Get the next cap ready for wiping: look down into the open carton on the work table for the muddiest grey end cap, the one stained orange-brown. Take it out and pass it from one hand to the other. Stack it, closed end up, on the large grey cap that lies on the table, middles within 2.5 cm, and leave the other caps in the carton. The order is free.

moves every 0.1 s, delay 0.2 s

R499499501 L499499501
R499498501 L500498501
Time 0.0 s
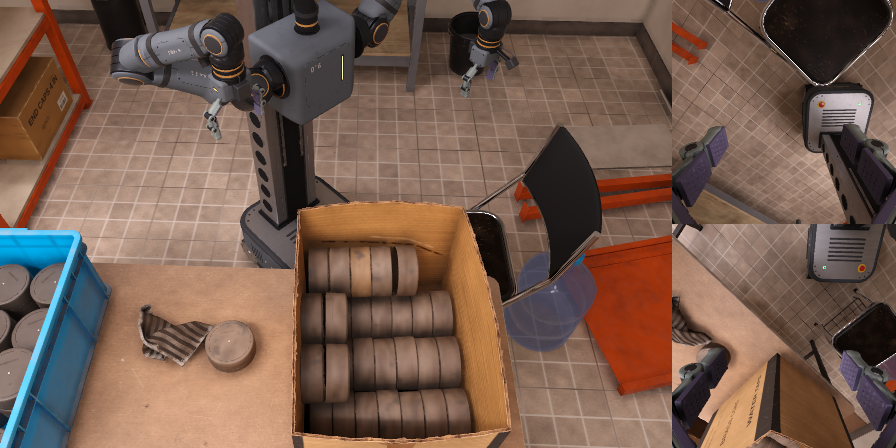C552 R444711488500600500573500568106e382693522 L600754577500600500427500432106e564675647

R499494501e500495500 L500494501e500495499
R500489501e500489500 L500489501e500489500
R500482501e500483499 L499482501e501482500
R500476501e500476499 L499476501e500476500
R499470501e501470502 L499470501e499471499
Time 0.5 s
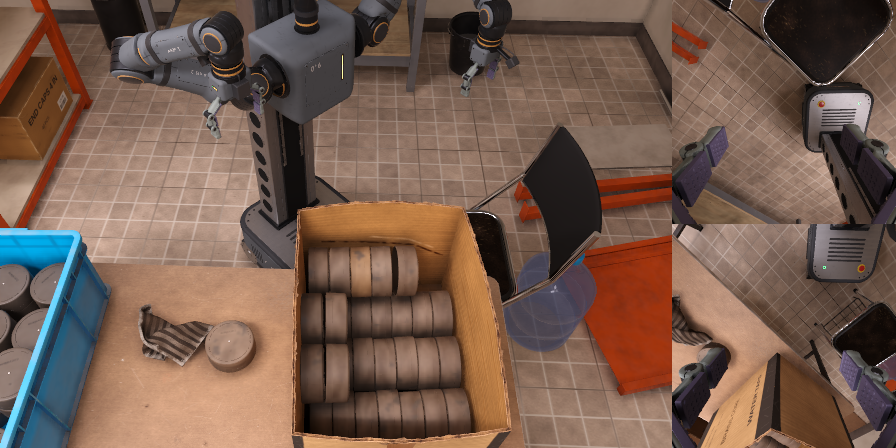C552 R444709488500600500573500568106e382692522 L601753577500600500427500432106e564674647

R499465501e503463507 L500465501e497468499
R499465501e503463508 L500465501e497468499
R500467501e502466505 L500467501e498470499
R500470501e501470502 L499470501e499471499
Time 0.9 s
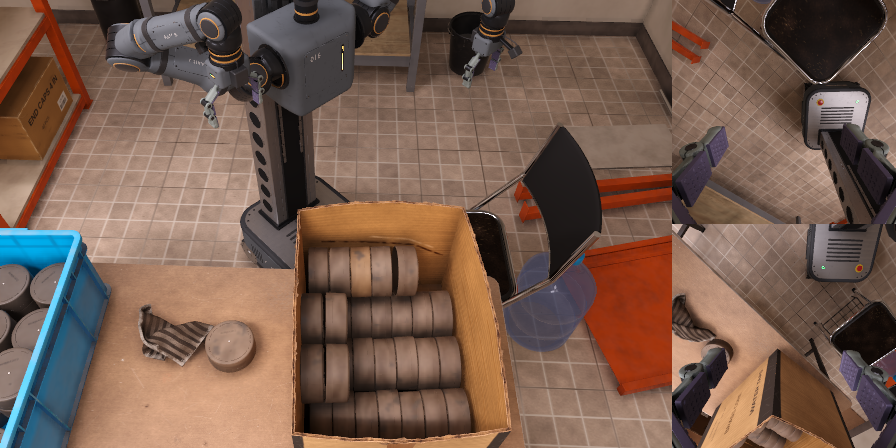C552 R444701488500600500573500568106e382683523 L600744577500600500427500432106e563666647

R499472501e500473499 L499472501e500472500
R499472501e500473500 L499472500e500472500
R499473501e500474499 L499473501e501473500
R499473501e500474499 L499473501e501473500
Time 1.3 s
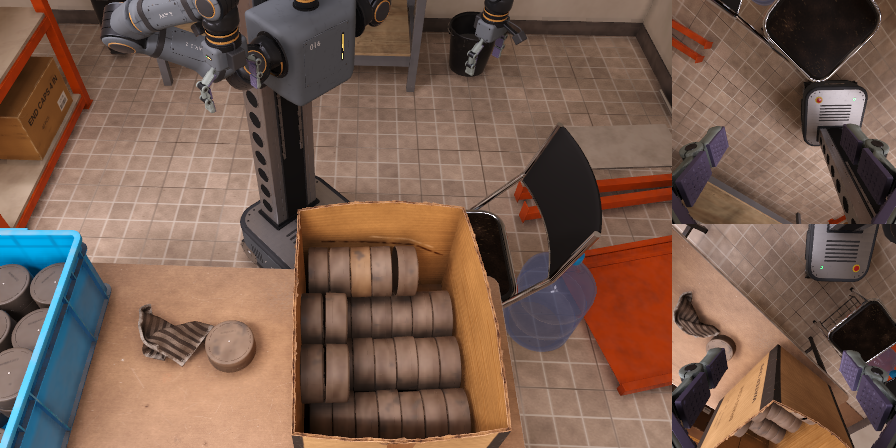C552 R444691488500600500573500568106e383672524 L601734578500600500427500432106e563656646

R499472501e500472500 L499472501e500473500
R499472501e500473500 L500472501e500473499
R500473501e500473499 L500473501e500473499
R500473501e500473499 L500473501e501473500
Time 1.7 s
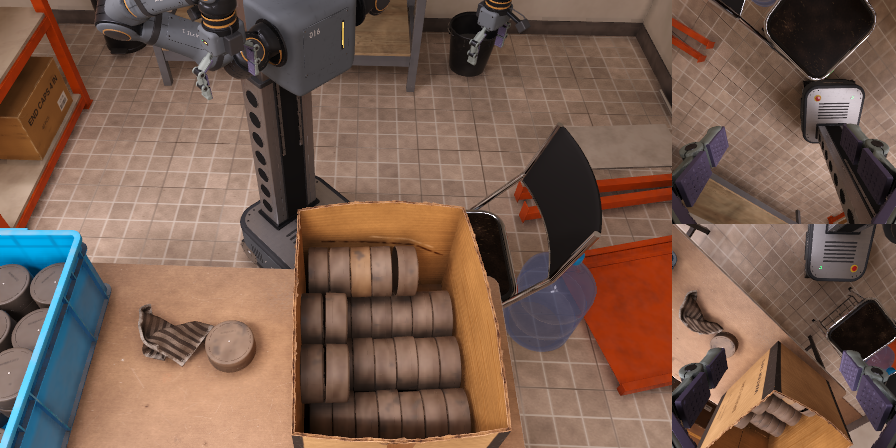C552 R444682488500600500573500568106e383664524 L600726578500600500427500432106e563648646

R500472501e500472499 L499472501e500472500
R499471501e500472499 L499471501e500471500
R499470501e500471500 L499470501e500471499
R499470501e500471500 L499470501e500471499
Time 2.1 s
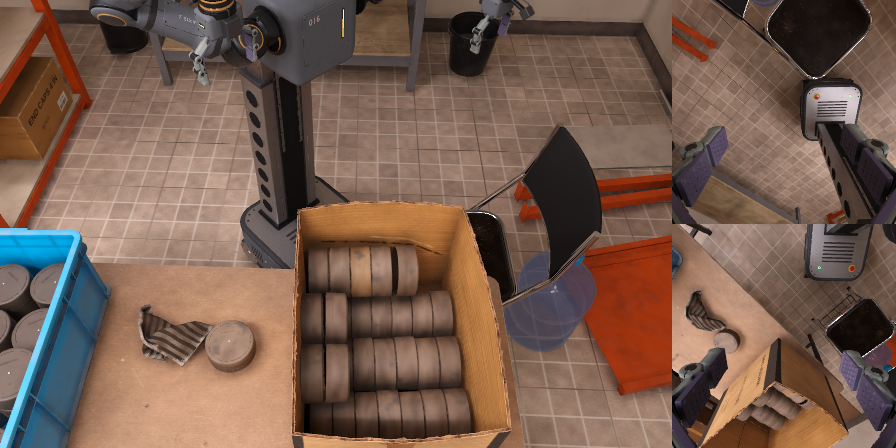C552 R444673488500600500573500568106e383655524 L601717577500600500427500432106e563639646

R499471501e500472499 L499471501e500471499
R499471501e500472500 L500471501e500471499
R499472501e500473499 L500472501e500472500
R499473501e499474498 L500473501e501473500
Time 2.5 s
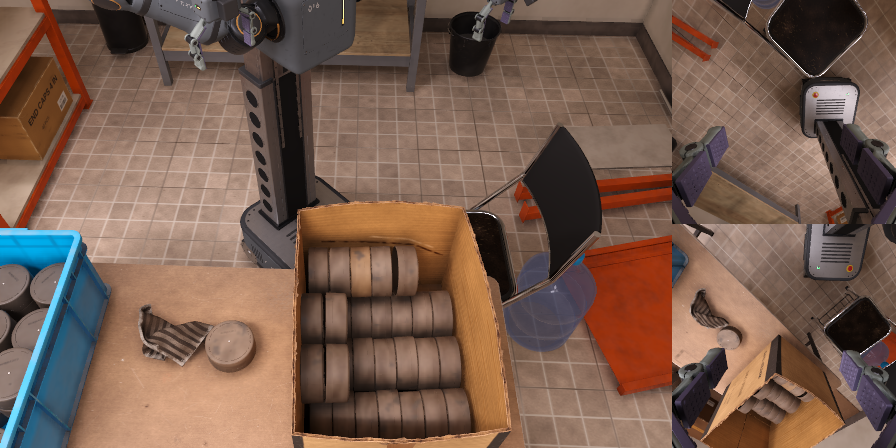C552 R444664488500600500573500568106e383645524 L600708577500600500427500432106e563630646

R499477502e497480493 L499477501e503475500
R499483502e497486492 L499483501e503480500
R500489501e498492494 L499489501e503487500
Re500495497
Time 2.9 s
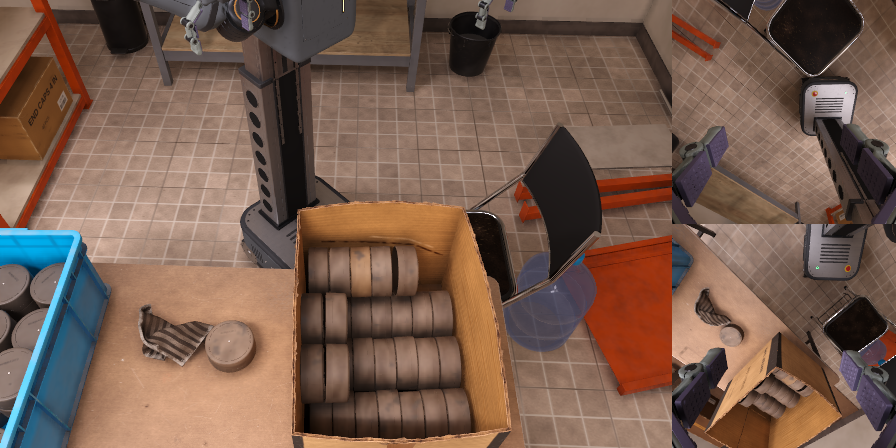C552 R444656488500600500573500568106e382637523 L601699577500600500427500432106e563621647

hold
hold
R499499502
hold
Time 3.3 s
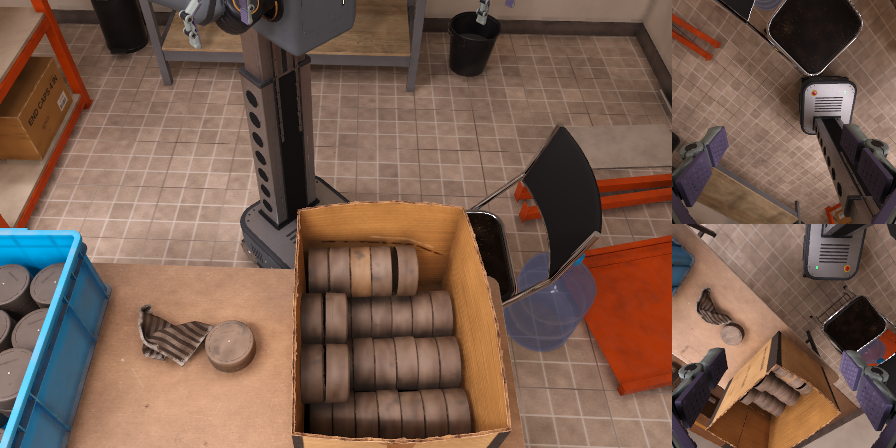C552 R444653488500600500573500568106e382635521 L601697577500600500427500432106e564618647

L499499501
R499500500
R501502496500503499500 L497501499498500502500
R504505490500506498500 L495504497496500504500
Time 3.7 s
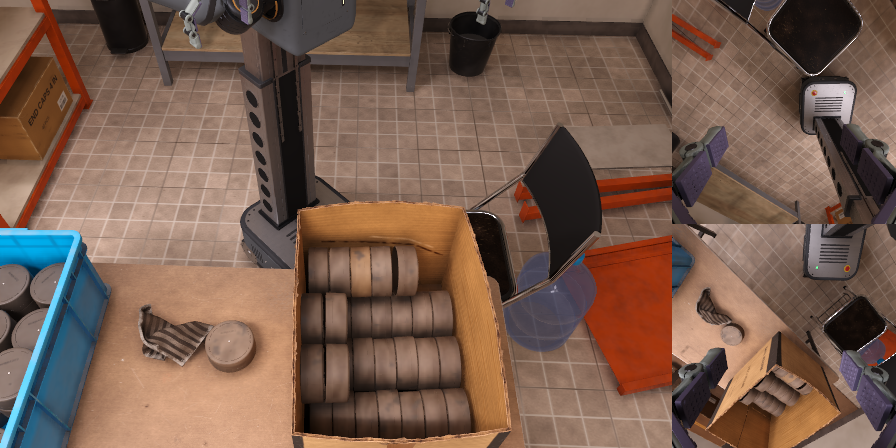C552 R444653488500600500573500568106e382636521 L601697577500600500427500432106e564618647

R508510481499510497500 L491507494492501508500
R512515473499514495500 L488510492489501511500
R516520465499518494500 L483513488486501514500
R519525460499522493500 L480514486485501517500
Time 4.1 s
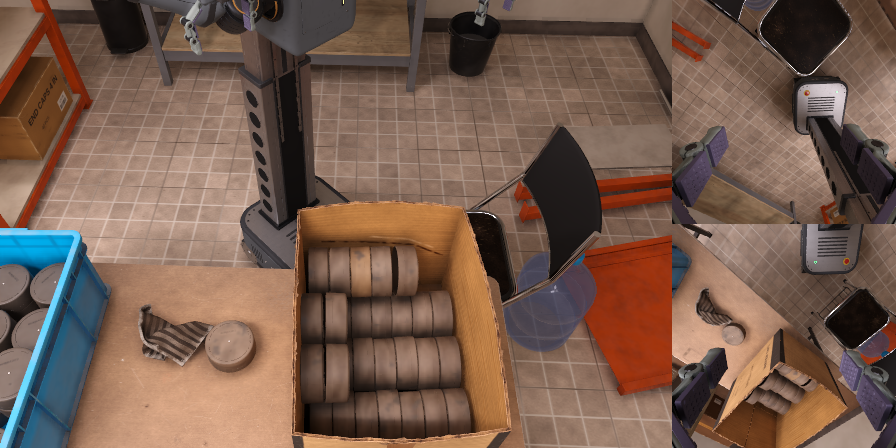C552 R446655484502600500578498563106e382637518 L599698576495600495427493433106e566620648

R520528458499524492500 L477514483484501518500
R521530458499524492500 L476512482483501519500
R522530458500524492500 L474510481483501519500
R522531459500524492500e513536470 L473508481482502519500
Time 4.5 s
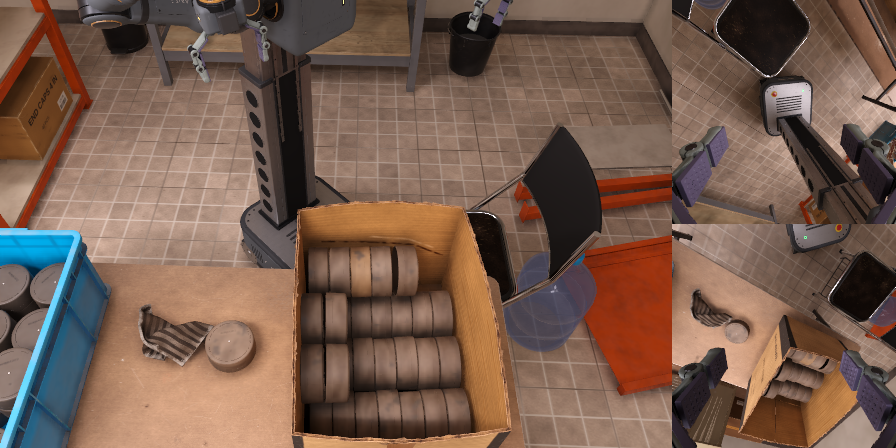C552 R452663471510600498590492543106e384646506 L593703571477595479429468437106e573633656

R523531460500525491500e515540471 L472506481483502519500
R523532461499524491500e516544472 L472504480483501519500
R523532461499524491500e519546474 L472502479483501519500e509560505
R524532461499524491500e525553473 L471501479483501519500e507572502
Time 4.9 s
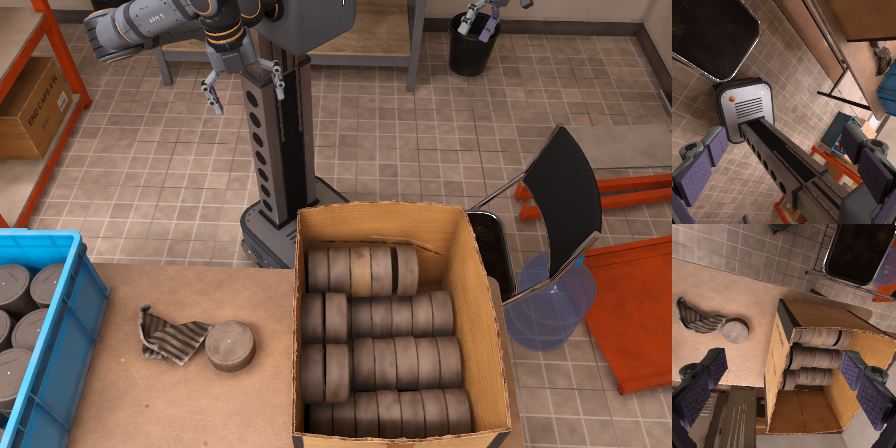C552 R459674458518598496597483517106e388658495 L585706565457582462438443446106e579653662

R525531463499525491500 L471499479483501520500e504571499
R526530464499525492500 L471497480483502520500e501570495
R525529465499525492500e534550481 L471495481484502520500e496567492
R525528466499525492500e538550484 L471494482484502520500
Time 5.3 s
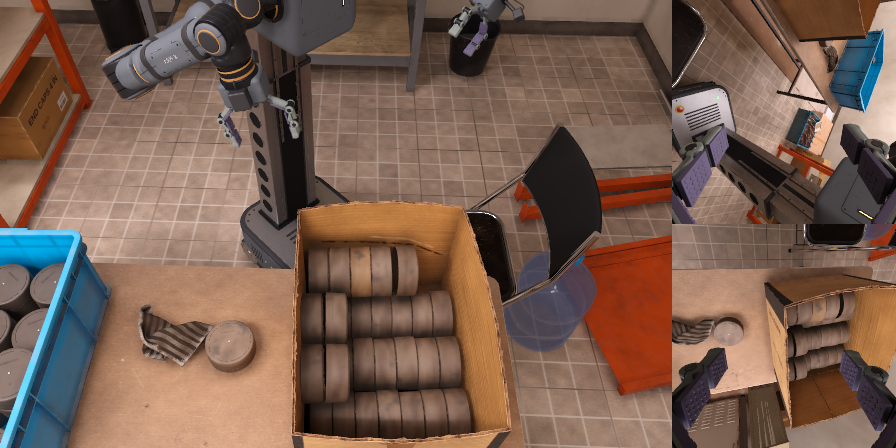C552 R467684445525596490596474491106e395674487 L576706557441563449452422460106e582673663

R525528467500525492500 L471493482484502520500
R526526469500525493500 L472491482484502520500
R526525471500525493500 L473490483484502520500
R526524473500525494500 L475489485485501519500
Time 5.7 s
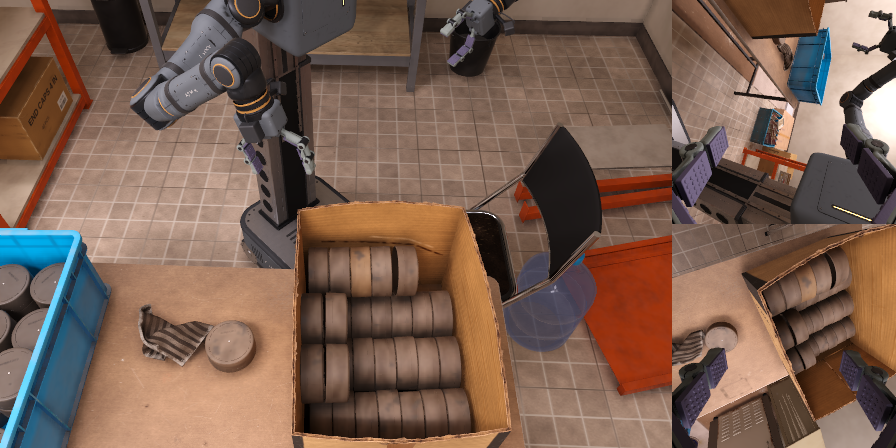C552 R476694434530594483588466466106e406689481 L567705550428538441470408476106e580695660

R526523475500525494500 L477489487486501518500
R526522477500525494500 L481490490488501516500
R526521480500525495500 L485492493490501512500
R526521482501525495500 L490494495493501508500
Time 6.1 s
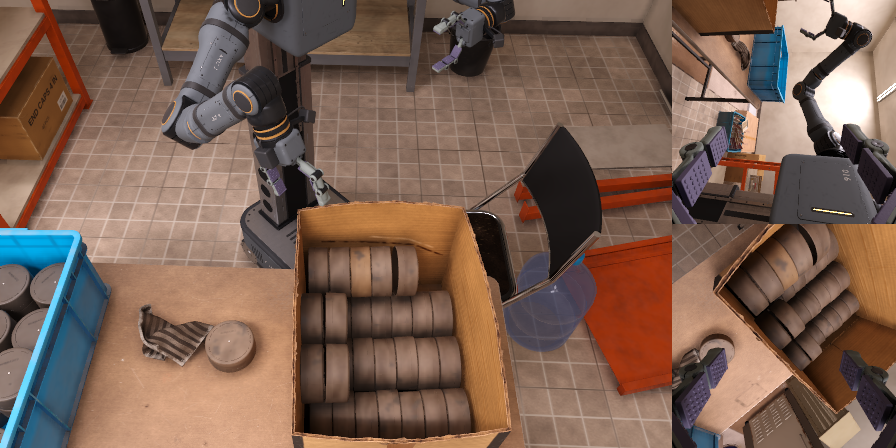C552 R484702425530592476572461443106e419701479 L559702545422512438491401492106e574713654

R526520485501525495500
R526519487501526496500
R526518489501526496500
R527517492502526497500
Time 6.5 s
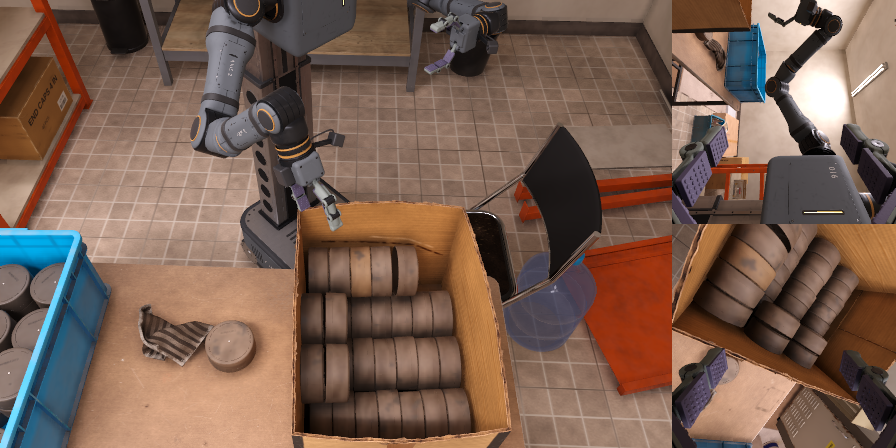C552 R493709418528591470552459425106e432709480 L556700543421500439500400500106e568723649

R527517494502525497500
R527517497502525497500
R526519499503524498500
R523521502505521499500
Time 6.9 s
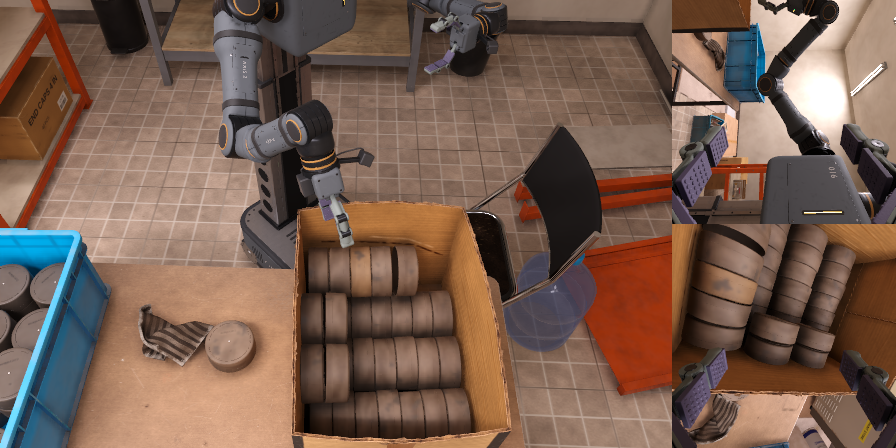C552 R501715415522591465527460412106e446715482 L556700543421500439500400500106e568723649

R519526505509517500500
R514532508513512500500
R508539510517507501500
R504544512521503501500
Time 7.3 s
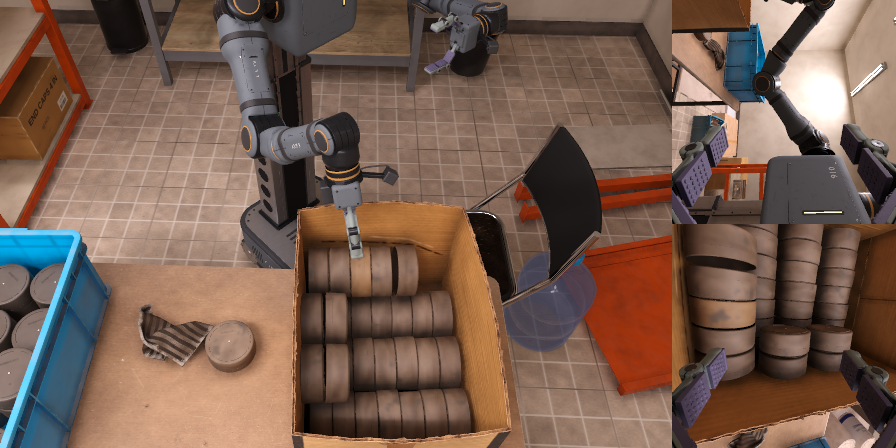C552 R509723416515593468506466406106e458717486 L556700543421500439500400500106e568723649

R501547513524501500500
R500547513524500500500
R500543511523499500500
R500537510519499500500
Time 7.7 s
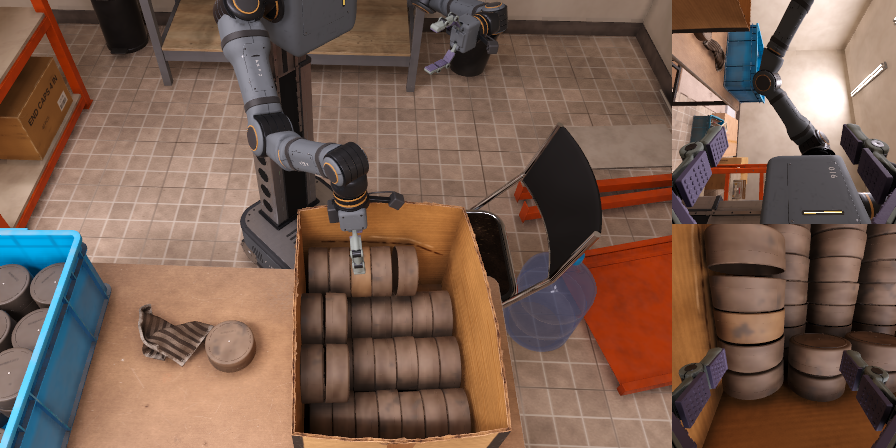C552 R511737419513599490502489401106e461716486 L556700543421500439500400500106e568723649

R500528509515499500500
R499519507510500500500
hold
hold
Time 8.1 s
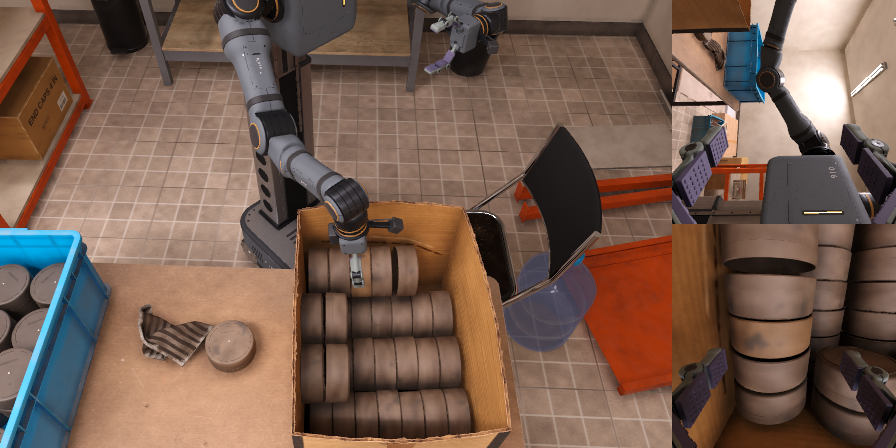C552 R511749422512599511503511401106e463713484 L556700543421500439500400500106e568723649

hold
R499500501
hold
hold
hold
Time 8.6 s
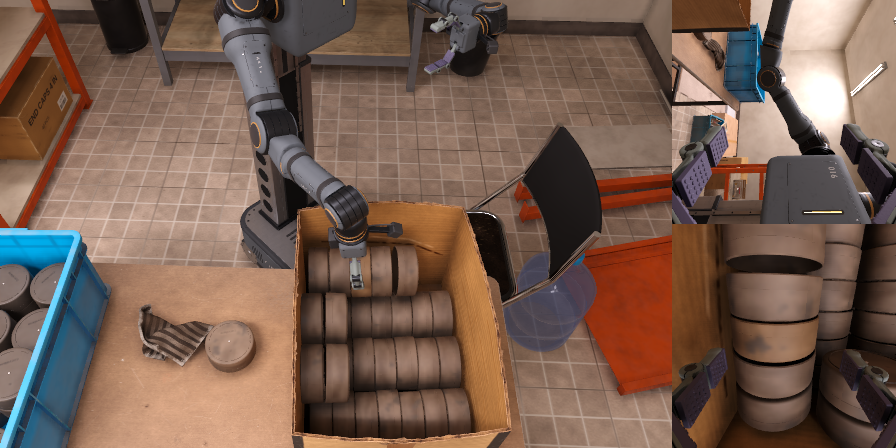C552 R511751422512598514502514401106e464712484 L556700543421500439500400500106e568723649

L499498502
R499498502 L498498503
hold
hold
hold
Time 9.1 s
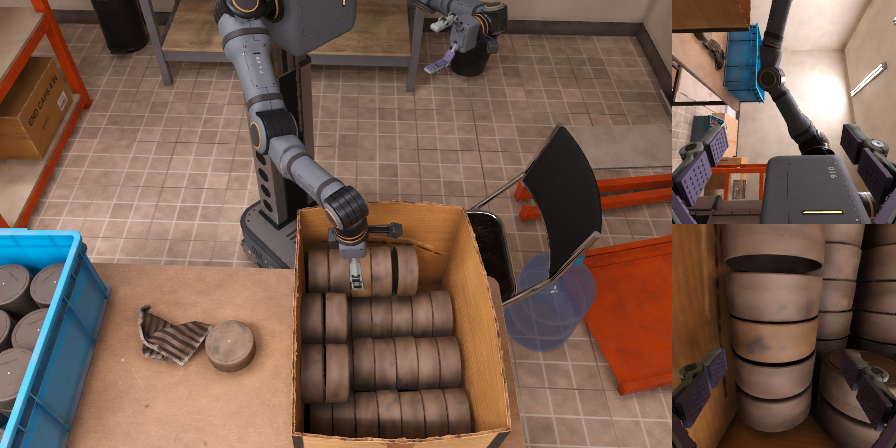C552 R511751422512598514502514401106e464712484 L556700543421500439500400500106e568723649

hold
R499502502501500500500
R499505503503500500500
R500512505505500499500
R501517507507500499500
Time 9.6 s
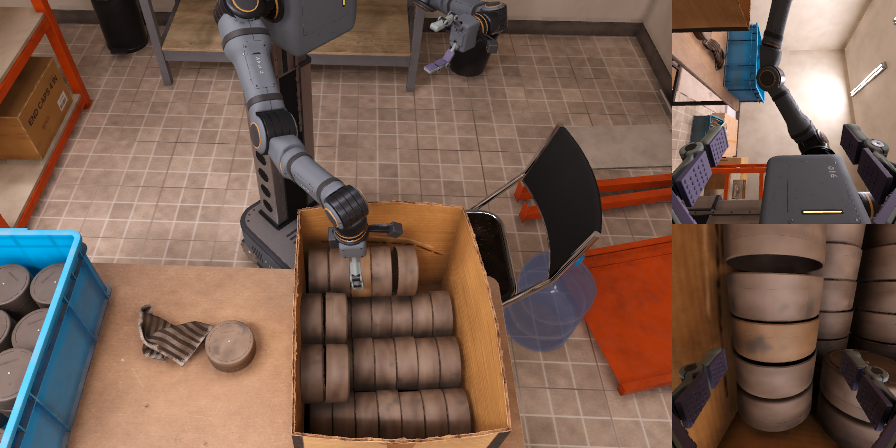C552 R511751423512598514502514401106e464712484 L556700543421500439500400500106e568722650

R501521509508501499500
R502522509508501500500
R501520508507501500500
R501516507505500500500
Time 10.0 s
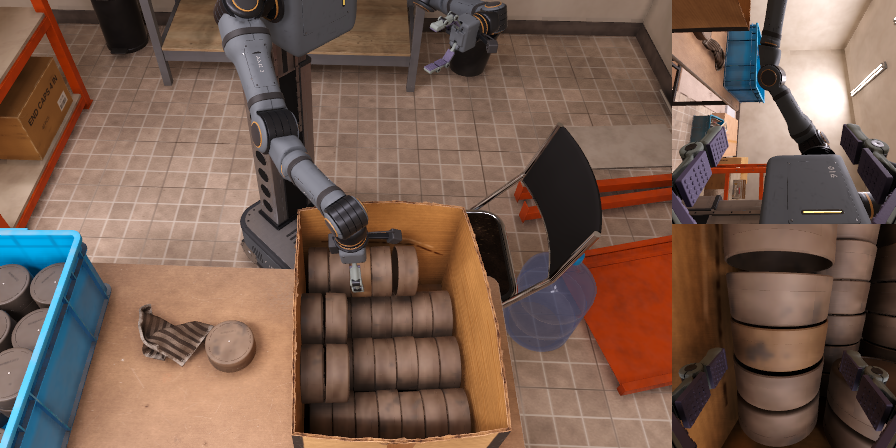C552 R511756424513597521502521402106e465711484 L556700543421500439500400500106e568722650

R499512505503500500500
R499508504502500500500
R499505502
R499503502
